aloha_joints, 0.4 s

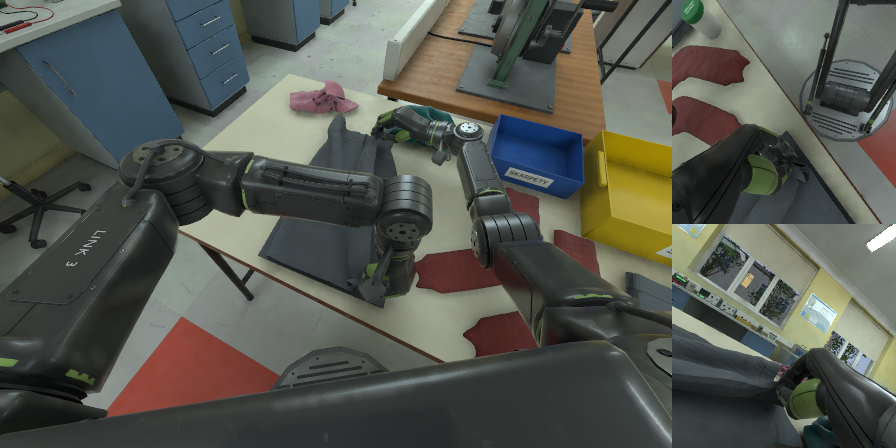R joints 48 20 -5 41 98 -63 -81, 682 -214 42, 40 59 -70, 51 49 71, 0, tips 18 50 119, 19 62 126, 4 54 123, -12 53 122, -28 54 109. L joints 81 -6 -94 102 81 -86 -15, 277 -95 34, 31 47 -83, 46 69 56, 0, tips 17 -49 121, 31 -56 125, 3 -56 124, -13 -52 122, -28 -54 109. Torso joints 335. Base. Head -8 56. Camera 94 -13 511, 55 -8 -83, -14 -99 0
[1.416, -0.112, -1.637, 1.782, 1.416, -1.507, -0.258, 0.00, 0.017, -0.049, 0.121, 0.031, -0.056, 0.125, 0.003, -0.056, 0.124, -0.013, -0.052, 0.122, -0.028, -0.054, 0.109, 0.833, 0.341, -0.081, 0.716, 1.714, -1.098, -1.408, 0.00, 0.018, 0.050, 0.119, 0.019, 0.062, 0.126, 0.004, 0.054, 0.123, -0.012, 0.053, 0.122, -0.028, 0.054, 0.109, 0.335, 0.000, 0.000, 0.000, -0.138, 0.976]

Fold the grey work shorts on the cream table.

[1.417, -0.113, -1.637, 1.779, 1.419, -1.508, -0.259, 0.00, 0.021, -0.076, 0.103, 0.020, -0.038, 0.116, 0.005, -0.047, 0.120, -0.013, -0.052, 0.122, -0.028, -0.054, 0.109, 0.837, 0.339, -0.077, 0.708, 1.719, -1.103, -1.421, 0.00, 0.020, 0.074, 0.103, 0.020, 0.035, 0.115, 0.005, 0.049, 0.120, -0.012, 0.053, 0.122, -0.027, 0.054, 0.109, 0.335, 0.000, 0.000, 0.000, -0.138, 0.973]
